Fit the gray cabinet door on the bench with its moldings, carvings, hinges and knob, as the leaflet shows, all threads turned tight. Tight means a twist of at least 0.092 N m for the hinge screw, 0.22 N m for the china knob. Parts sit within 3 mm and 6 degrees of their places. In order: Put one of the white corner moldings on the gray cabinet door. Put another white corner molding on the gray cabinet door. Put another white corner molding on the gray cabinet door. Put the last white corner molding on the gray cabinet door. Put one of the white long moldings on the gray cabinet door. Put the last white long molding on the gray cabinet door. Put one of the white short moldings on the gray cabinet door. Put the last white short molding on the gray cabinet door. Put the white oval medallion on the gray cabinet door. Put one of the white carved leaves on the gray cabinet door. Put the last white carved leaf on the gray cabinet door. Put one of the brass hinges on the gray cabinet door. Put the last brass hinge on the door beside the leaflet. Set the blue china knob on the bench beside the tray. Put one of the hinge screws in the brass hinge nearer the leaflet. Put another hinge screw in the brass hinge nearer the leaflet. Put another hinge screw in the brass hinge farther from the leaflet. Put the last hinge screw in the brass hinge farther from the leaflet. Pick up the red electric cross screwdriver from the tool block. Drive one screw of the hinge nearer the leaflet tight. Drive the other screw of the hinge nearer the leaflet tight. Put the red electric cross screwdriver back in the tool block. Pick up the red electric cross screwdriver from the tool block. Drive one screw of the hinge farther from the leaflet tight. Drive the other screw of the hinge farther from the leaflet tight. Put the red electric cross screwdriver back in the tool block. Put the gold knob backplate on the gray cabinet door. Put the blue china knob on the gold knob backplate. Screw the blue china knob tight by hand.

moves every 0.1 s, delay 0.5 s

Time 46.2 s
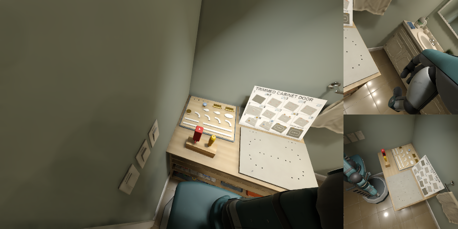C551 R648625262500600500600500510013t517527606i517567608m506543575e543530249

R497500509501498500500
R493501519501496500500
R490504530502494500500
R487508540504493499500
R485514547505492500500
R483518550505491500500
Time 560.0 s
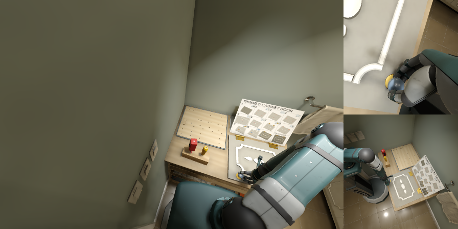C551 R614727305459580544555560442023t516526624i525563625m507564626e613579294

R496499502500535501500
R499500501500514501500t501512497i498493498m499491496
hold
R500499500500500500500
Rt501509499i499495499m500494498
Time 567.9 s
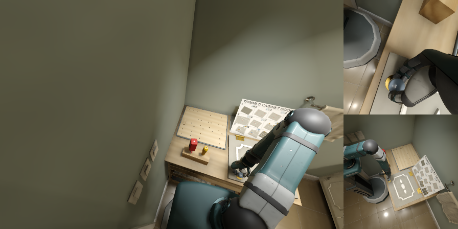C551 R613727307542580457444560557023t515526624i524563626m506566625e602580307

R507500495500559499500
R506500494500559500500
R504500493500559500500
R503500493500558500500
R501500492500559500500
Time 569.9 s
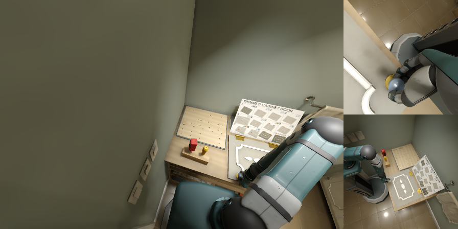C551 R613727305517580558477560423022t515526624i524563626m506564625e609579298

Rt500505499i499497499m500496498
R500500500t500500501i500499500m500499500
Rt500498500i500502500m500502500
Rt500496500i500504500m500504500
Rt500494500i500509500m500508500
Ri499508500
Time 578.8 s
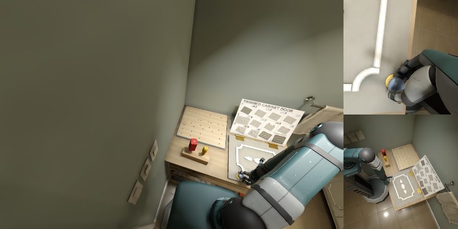C551 R614727305475580555534560428022t515526625i524563626m506564625e612580295

R499500501500514501500
hold
hold
Rt501514496i498491497m500494498
R500500500500500500500t500505499i499497499m500498499
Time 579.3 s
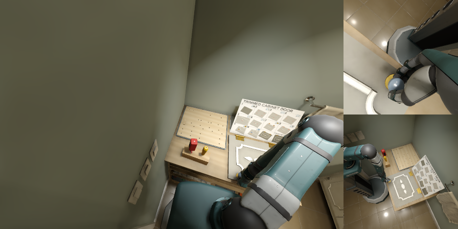C551 R613727305528580554463561429022t515526625i524563626m506564625e608580301

Rt500499500i500501500m500501500
Rt500497500i500503500m500503500
Rt500495500i500505500m500505500
Rt500494500i500510499m500508500
Rt500497500i500507499m500505500
Rt500499500i500503500
R501500500500496500500t500501500
R503500499500476500500i500499500
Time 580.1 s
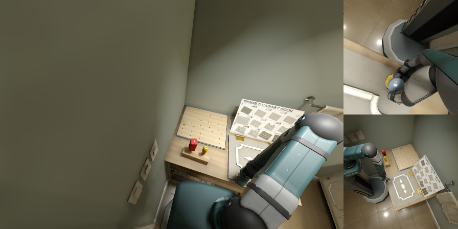C551 R613727305534580549455560434027t515524625i524566626m507566625e607580302

R505500498500455500500t500501500
R507500498500445500500
R507500499500443500500
R506500501500442500500
R505500503500442500500
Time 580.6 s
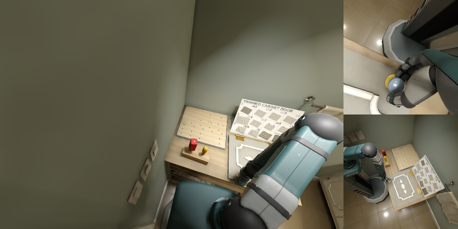C551 R613727305533580550456560433038t515520625i524573626m507572625e607580302

R506500504500441500500
R504500505500442500500
R503500506500442500500
R502500506500442500500
R501500506500442500500
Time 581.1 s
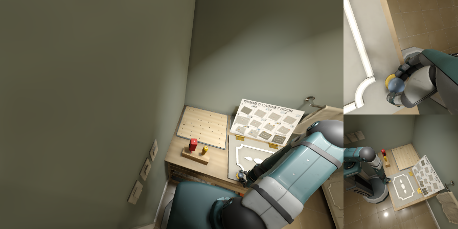C551 R614727305479580556527560425036t515521625i524572625m507572625e612580295

R499499506500442500500
R498499506500442500500
R497500506500442500500
R495500505500442500500
R494500504500442500500
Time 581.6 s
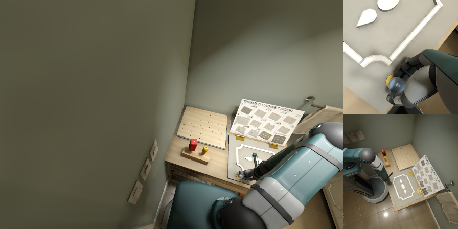C551 R615727306440580504579561494036t515521625i524572625m507572625e613581295

R494500503500442500500
R494501502500442500500
R494500500500442500500
R493500498500442500500
R494499497500442500500
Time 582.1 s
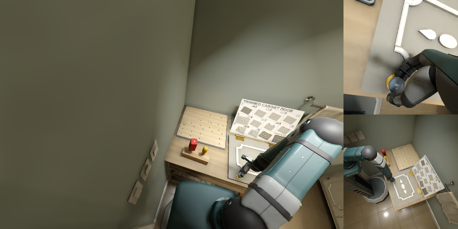C551 R614727307466580450544560566035t515521625i524572625m506570625e608581301

R495500496500442500500
R496500495500442500500
R497500494500442500500
R498499493500443500500
R499500493500442500500
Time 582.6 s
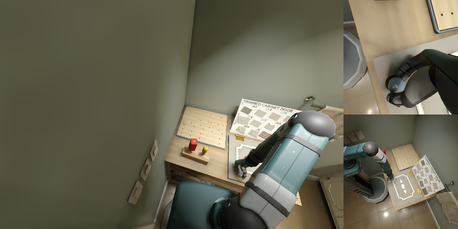C551 R613727307521580444472560575036t515521625i524572625m506572625e604581306

R501500493500442500500
R502500494500446500500
R502500497500465500500
R500500499
hold
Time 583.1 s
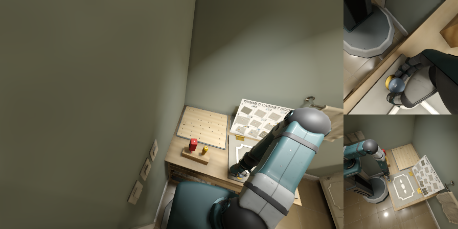C551 R613727306560580496420560505036t515521625i524572625m506572625e602580307

hold
hold
hold
R500501501
hold
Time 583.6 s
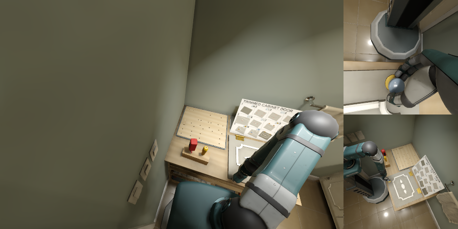C551 R613727306551580532433560457036t515521625i524572625m506572625e604580305

R500500500
hold
Rt500506500i500495500m500495500
hold
Rt500506500i500495500m500495500
Rt500500499i500495500m500495500
Ri500495500m500495500
Ri500495500m500495500
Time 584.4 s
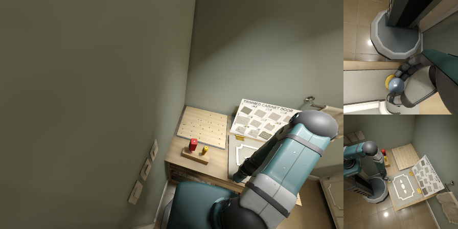C551 R613727306551580532433560457036t515521625i524572625m507572625e604580305

Rt500502500i500499500m500499500
Rt501509499i499498499m500497499
Rt501516497i499495498m500494497
Rt501519495i499492497m499492496
Rm499491496
Rt501518495i499491497m499490496
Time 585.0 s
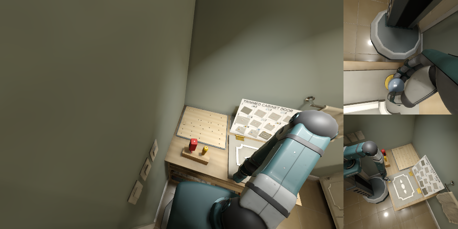C551 R613727306551580532432560457025t515524624i524564626m507564626e604580305

Rt501512497i499493498m500493497
hold
Rm500493498
R500500500500503500500t501514497
R499500502500523500500t501516496i498492498m500492497
R499500505500545500500t501514497i499493499m500493498
R499500507500556501500i499493498m500493497
R501500507500558501500t502516496i499492498m500492497
R502500507500558500500t503518495i498491497m500491496
R503500506500558500500m500490496
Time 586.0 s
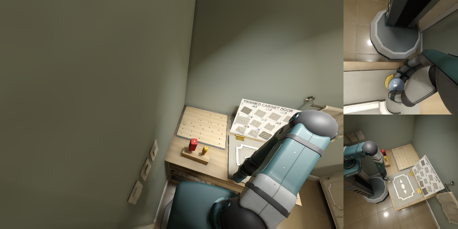C551 R613727306553580530431561461023t515526624i524563625m506564625e604580305

R504500505500558500500
R505500504500559500500
R506500502500559500500
R506500501500558500500
R506500500500558500500
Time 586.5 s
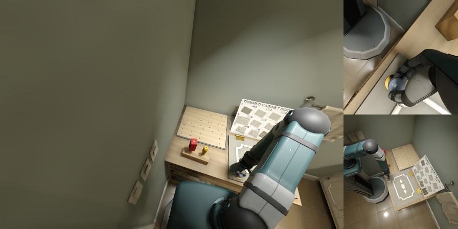C551 R613727307550580467434560544022t515526624i524563626m506564625e601580307

R506500498500558500500
R506500497500558500500
R505500496500558500500
R504500494500558499500
R503500494500558499500
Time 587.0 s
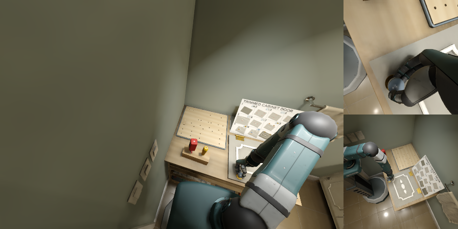C551 R614727307495580440506560579022t515526624i524564626m506564625e606581304

R501500493500558500500
R500500493500558500500
R499500493500558500500
R497500493500558500500
R496500494500558500500
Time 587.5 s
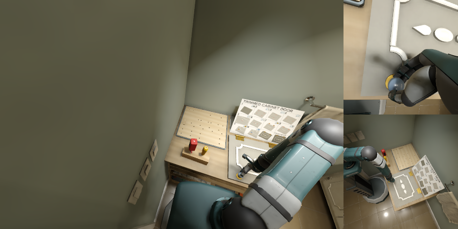C551 R615727307449580468568560542022t515526624i524564626m506564625e610581298

R495500495500558500500
R494500496500558500500
R493500497500558500500
R493500499500558500500
R493500500500557500500
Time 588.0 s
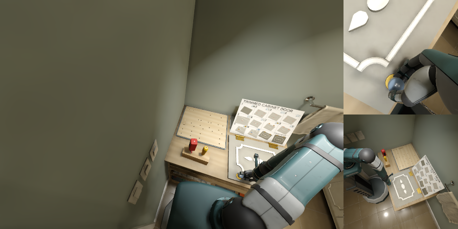C551 R615727306450580534566560455022t515526624i524564626m506564625e613580294

R493500502500558500500
R494499503500555501500
R497499502499535501500
R499500501500514501500t502515496m500491497
R500500500500503500500t502513497i499492497m500492497
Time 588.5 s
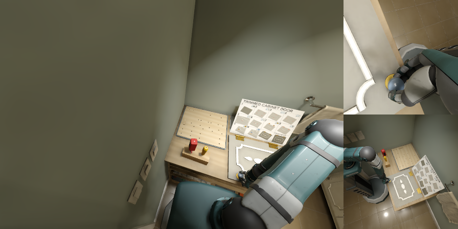C551 R614727305499580560502560420022t515526624i524564626m506564625e611580296

Rt502512497m500493497
Rt501509498i499494498m500495498
Rt500503500i499498500m500498500
Rt500499500i500501500m500501500
Rt500497500i500503500m500503500
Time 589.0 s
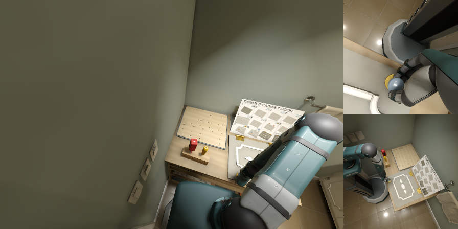C551 R613727305534580549455560434022t515527624i524564626m506564625e607580302

Rt500495500i500505500m500505500
Rt500494500i499508500m500508500
Rt500498500i500506500m500506500
Ri500503500m500503500
R500500500500496500500
R503500499500476500500
R505500498500455500500
R507500498500445500500
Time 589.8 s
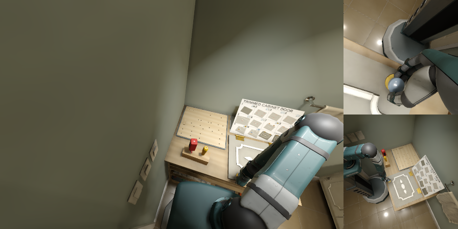C551 R613727305534580550455560434034t515521624i524570626m507570626e607580302

R507500500500443500500
R507500502500442500500
R506500502500441500500
R505500503500442500500
R504500505500442500500
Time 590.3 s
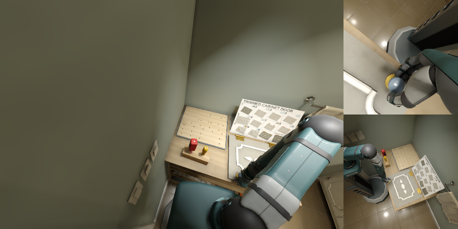C551 R614727305516580558478560423037t515521624i524573626m507573626e609580299

R503500506500441500500
R502500506500441500500
R500500506500442500500
R499500507500443500500
R498500507500442500500
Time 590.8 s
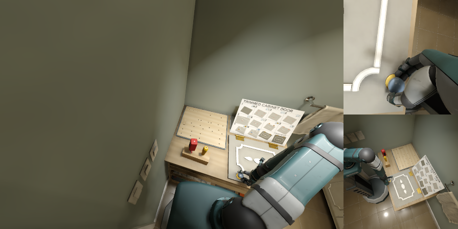C551 R614727306458580543555560442037t515521624i524573626m507573626e613580294

R497500506500442500500
R495499504500442500500
R495499503500442500500
R494500503500442500500
R493501502500442500500
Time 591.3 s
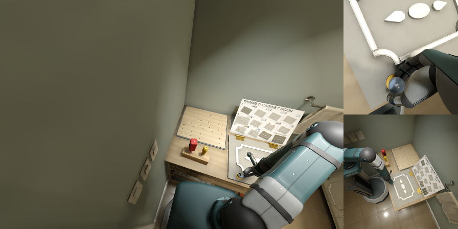C551 R615727307441580485577561519037t515521624i524573626m507573626e612581296

R493500500500442500500
R494500498500442500500
R494500497500442500500
R495500496500442500500
R496500495500443500500
